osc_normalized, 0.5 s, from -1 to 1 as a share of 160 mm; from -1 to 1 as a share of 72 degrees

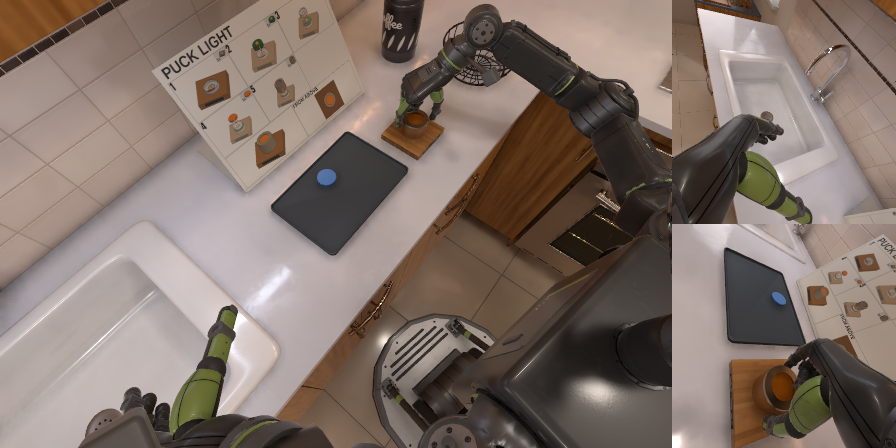R 541 -214 55, 0 0 -100, 42 91 0, 45, tips 15 6 124, 15 88 125, 7 43 74, -10 40 66, -21 39 59. L 304 374 351, 80 -19 -56, 0 -95 32, 96, tips 15 12 123, 21 -106 124, 4 -106 125, -13 -107 122, -28 -104 102. Base. Camera 183 267 684, 38 -24 -90, -62 -78 -5

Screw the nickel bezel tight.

[-0.007, 0.010, -0.006, 0.007, 0.003, 0.612, 0.06, 0.000, 0.000, 0.000, 0.000, 0.000, 0.000, 0.000, 0.000, 0.000, 0.000, 0.000, 0.000, 0.000, 0.000, 0.000, 0.007, 0.005, -0.003, 0.000, 0.000, 0.000, -1.00, 0.000, 0.000, 0.000, 0.000, 0.000, 0.000, 0.000, 0.000, 0.000, 0.000, 0.000, 0.000, 0.000, 0.000, 0.000, 0.000, 0.000, 0.000]
